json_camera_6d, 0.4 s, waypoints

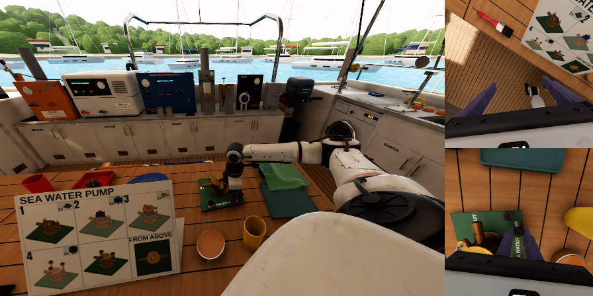R 47 234 669, 0 84 54, 3 54 -84, 27. L -468 240 154, 0 84 54, 69 -39 61, 128. Base. Head -46 33. Camera 595, 0 -84 -54
{"right": {"position": [0.047, 0.234, 0.669], "rotation": [0.999, -0.019, 0.029, 0.034, 0.542, -0.839], "gripper": 0.027}, "left": {"position": [-0.468, 0.240, 0.154], "rotation": [-0.721, -0.374, 0.583, 0.693, -0.391, 0.606], "gripper": 0.128}, "base": [0.000, 0.000, 0.000], "head": [-0.804, 0.571]}

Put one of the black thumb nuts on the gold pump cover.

{"right": {"position": [0.047, 0.228, 0.666], "rotation": [0.999, -0.018, 0.030, 0.034, 0.544, -0.838], "gripper": 0.000}, "left": {"position": [-0.468, 0.240, 0.154], "rotation": [-0.721, -0.374, 0.583, 0.693, -0.391, 0.606], "gripper": 0.128}, "base": [0.000, 0.000, 0.000], "head": [-0.804, 0.571]}
